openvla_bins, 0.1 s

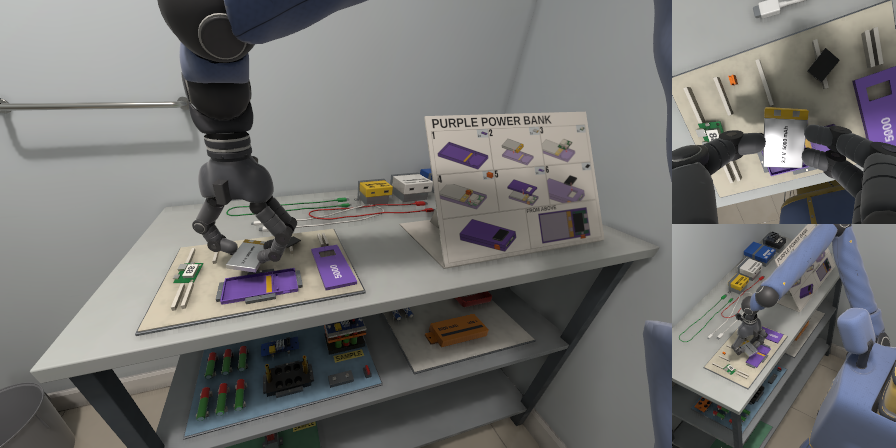R -156 52 456, -3 86 52, 99 8 -8, 43, tips 0 -33 159, 15 33 160, -15 33 160. Base. Head -14 28. Camera 313, 0 -88 -47

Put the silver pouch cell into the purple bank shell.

129 131 123 127 156 142 47 128 128 128 128 128 128 128 128 128 128 128 128 128 128
